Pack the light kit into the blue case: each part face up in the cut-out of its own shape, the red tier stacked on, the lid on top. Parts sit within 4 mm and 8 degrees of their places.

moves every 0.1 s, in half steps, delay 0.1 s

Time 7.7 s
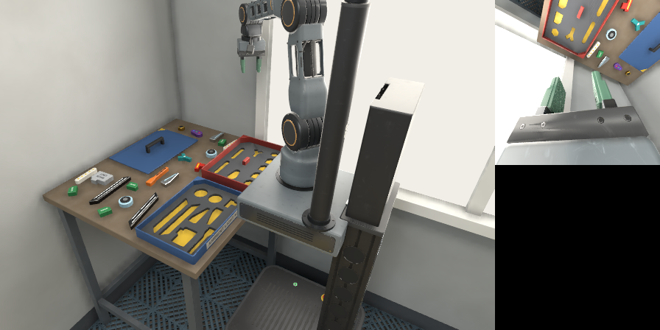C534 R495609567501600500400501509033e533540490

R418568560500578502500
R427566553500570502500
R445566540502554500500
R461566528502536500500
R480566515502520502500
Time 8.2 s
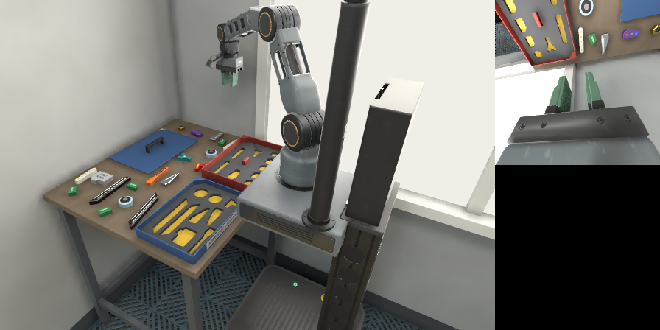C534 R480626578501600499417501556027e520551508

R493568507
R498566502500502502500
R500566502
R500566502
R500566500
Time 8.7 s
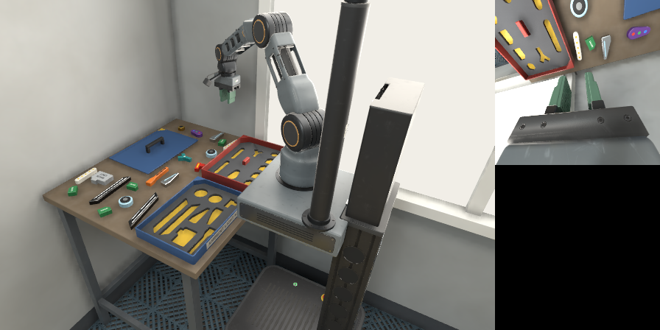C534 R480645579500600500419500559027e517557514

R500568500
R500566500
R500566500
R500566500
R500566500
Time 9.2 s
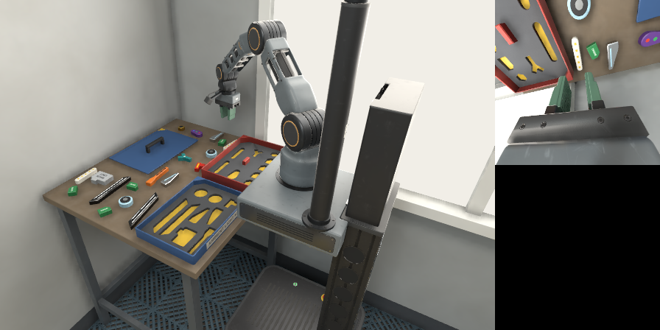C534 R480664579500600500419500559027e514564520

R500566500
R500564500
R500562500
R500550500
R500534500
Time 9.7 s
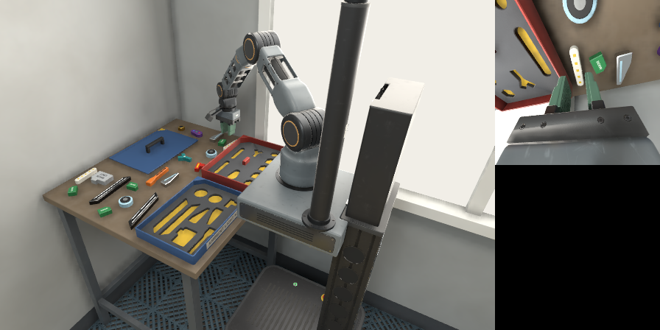C534 R480681579500600500419500559027e510573526

R500518500
hold
hold
R500500500
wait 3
R500506498
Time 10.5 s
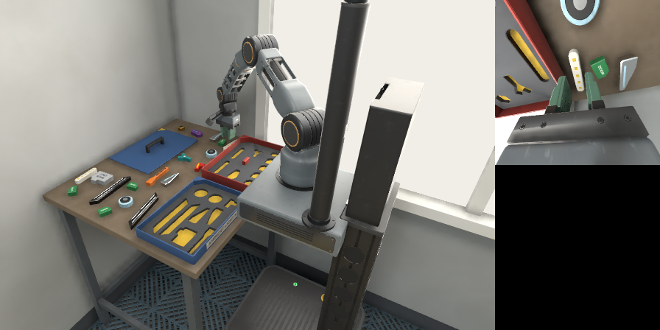C534 R480684579500600500419500559027e510574527

R499514494500502500500
R499526494
R500536498
R500538500
R500538500
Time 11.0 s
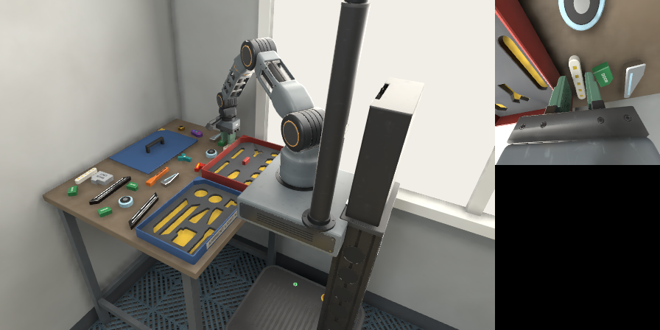C534 R480691578500600500420500560027e509579529

R500528500
R500516500502500500473
R500506500
hold
hold
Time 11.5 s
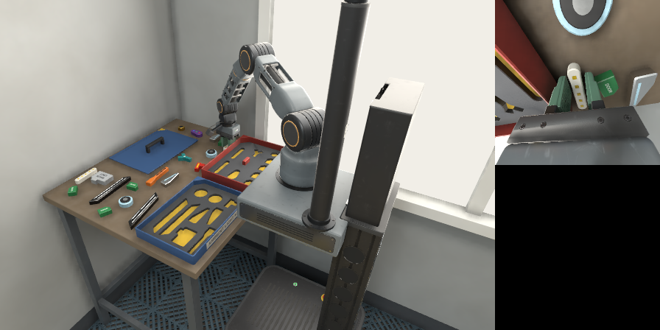C534 R480695578500600501420500560022e508582530

hold
hold
hold
R500490500
R500474500
R501454496
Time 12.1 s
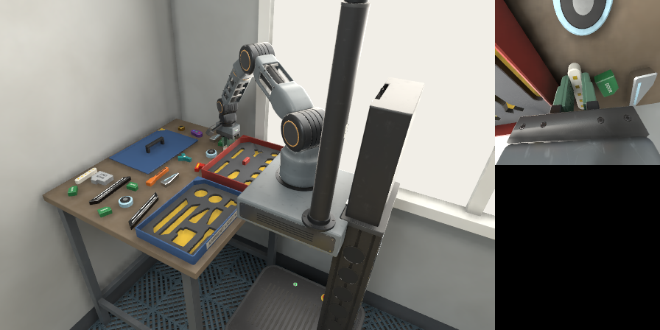C534 R480693578500600501420500560017e508580529

R500440488
R496444470498498500500
R493458450498496500500
R489478425500494500500
R486492403500492500500
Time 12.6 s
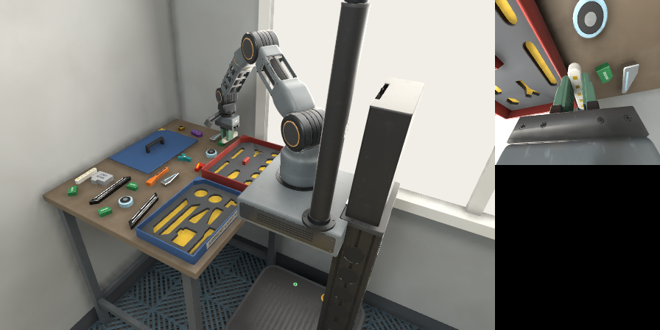C534 R478680567500600501418499558017e509567520

R484498389500492498500
R484500385498492498500
R485502391498492500500
R487502405500494500500
R490502427500496500500
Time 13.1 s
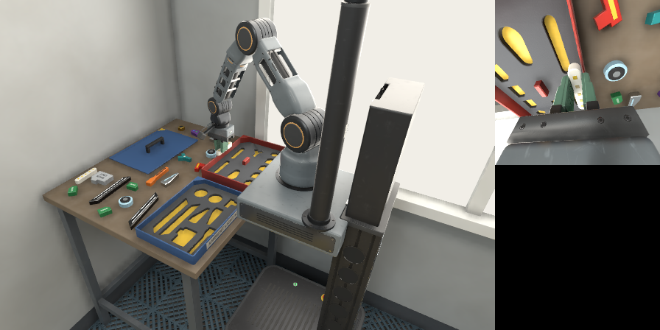C534 R474680540500600501414500552017e505558506

R493504450498496500500
R496506474
R497504492
R500502498
hold
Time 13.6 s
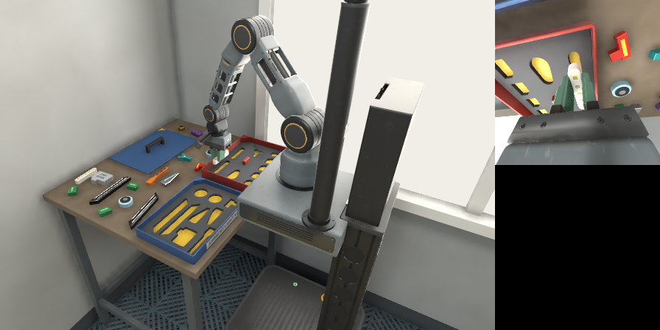C534 R472681530500600500413500550017e503557503

hold
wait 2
R502506500500500502500
R504514497
R504526497
R502534500
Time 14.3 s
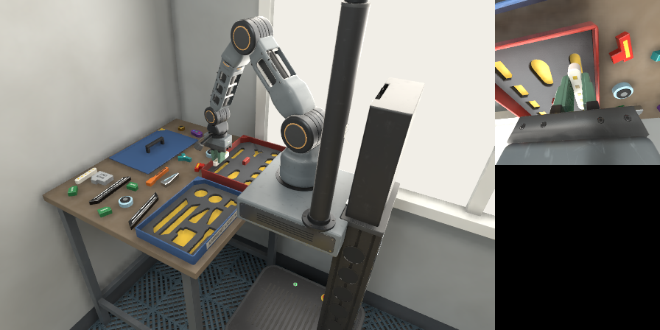C534 R473685530500600500413500550017e502559505

R500532500
R500528500
R500520500
R500514500
R500510500
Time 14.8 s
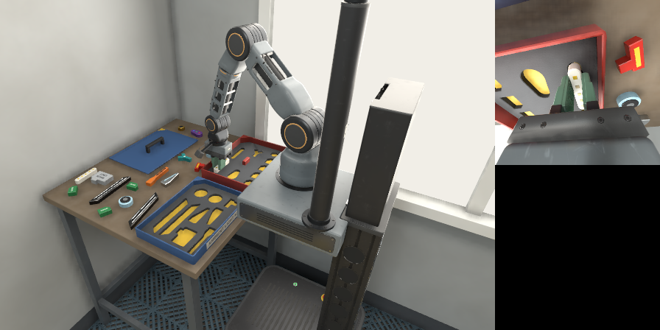C534 R473691530500600500413500550017e499564508

R500506500
hold
hold
R500500500500500500510
R500500500500500500507
hold
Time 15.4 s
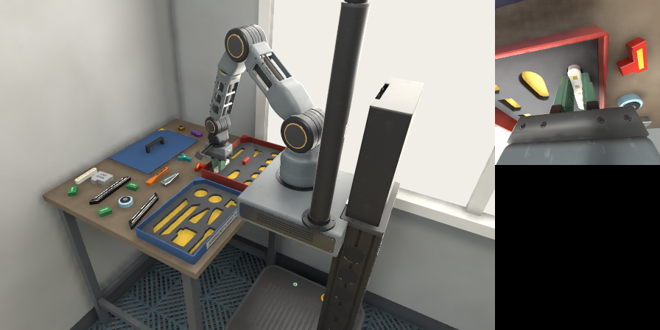C534 R473692530500600500413500550017e498564508

hold
hold
R500490500
R500476502
R499462504
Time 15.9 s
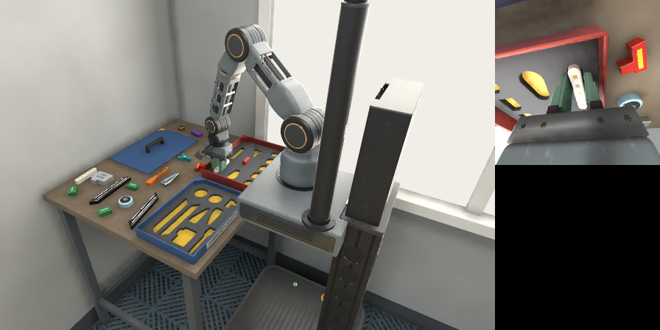C534 R473691530500600500413500550024e499562507

R497456510500502500540
R490468528500506500540
R483486549500510500540
R474496572500514498540
R468498591500518498538
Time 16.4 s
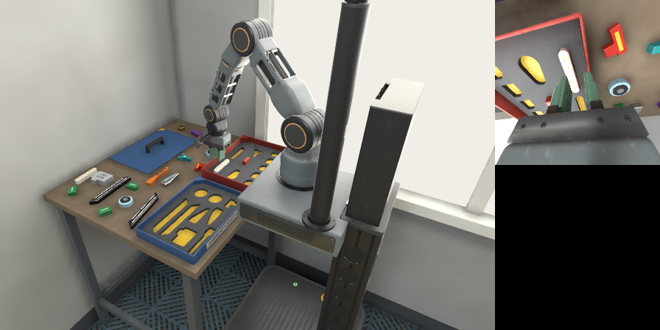C534 R470683538500600500416500555032e502562509

R467500596500520500500
R470502589500518500500
R475502568500514500500
R482502547502508502500
R491500525502504502500
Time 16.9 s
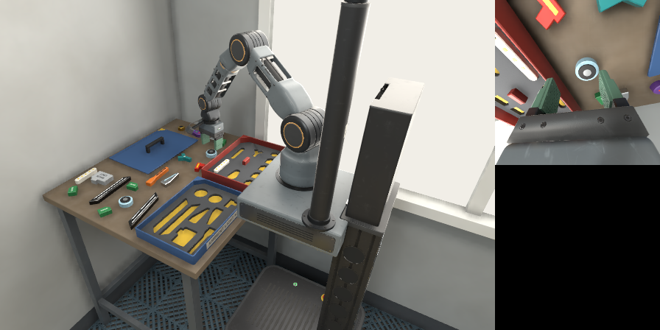C534 R463683561500600499426500567066e500572518

R497500508500502500500
hold
R500502500
hold
hold
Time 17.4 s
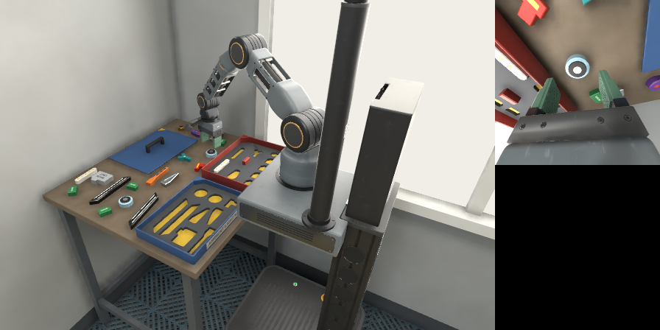C534 R462684563500600500427500568066e500573519

hold
R500506500
R498514500
R498524500
R500534500
R500540500
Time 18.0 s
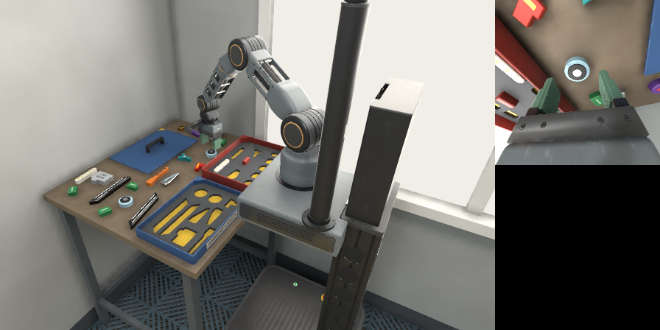C534 R462688563500600500427500568066e499576520

R500538500
R500528498
R500516500502500500460
R500508500502500500460
R500502500500500500460
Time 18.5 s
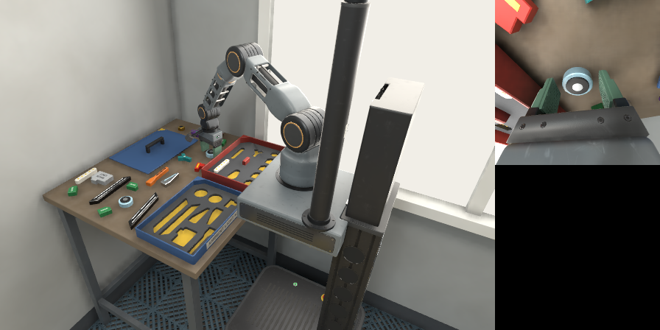C534 R462696563500600500427500568066e497581522

hold
R500498500500500500460
R500500500500500500460
R500500500500500500490
R500500500500500500490
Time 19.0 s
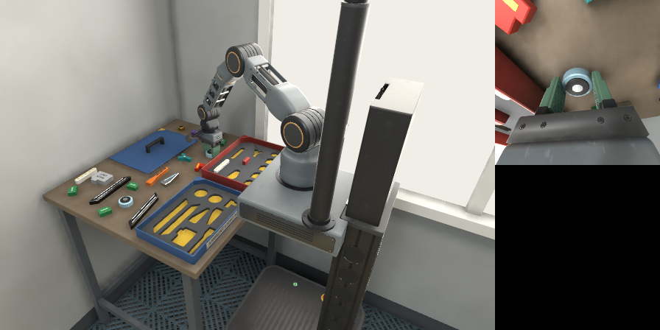C534 R462696563500600500427500568046e497581522

R500498500500500500490
R500488500
R500474498
R501454490
R505440477500502500500
R508444454500506500500
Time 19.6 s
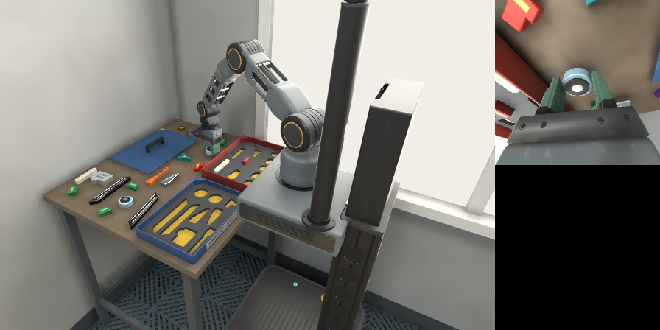C534 R462688562500600501427500568046e500573518

R511458432500508500500
R511478410498510500500
R515492393498512500500
R518500384500512500500
R518500382500512498500
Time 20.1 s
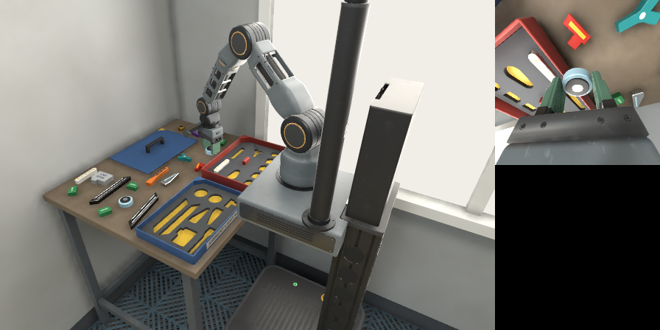C534 R466680535500600501435499576046e501559504

R517500380498512498500
R517500380498512500500
R518500382500514500500
R516502383500514500500
R515504391498512500500
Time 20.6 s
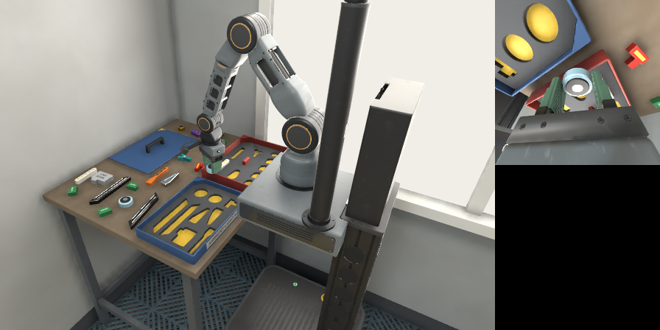C534 R470680505500600501444499583046e500552488

R515506405498510500500
R512512428498508500500
R505520451
R502516473498502500500
R501506490
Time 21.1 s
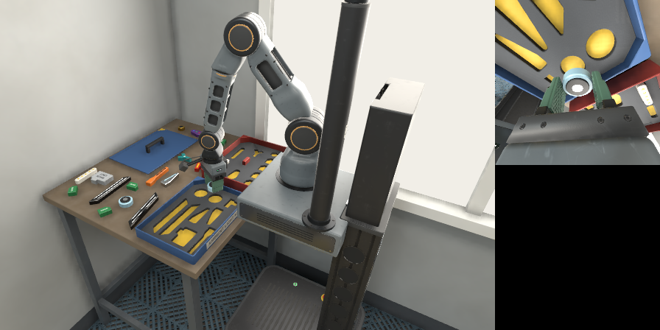C534 R473683484500600500450500586046e497552479

hold
hold
R498500500
hold
hold
R502506502
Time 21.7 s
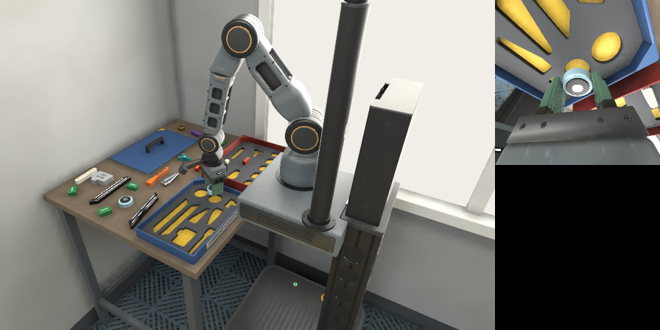C534 R472683484500600500450500587046e496552479

R504512501
R502522502
R500530500
R500528500
R502522500
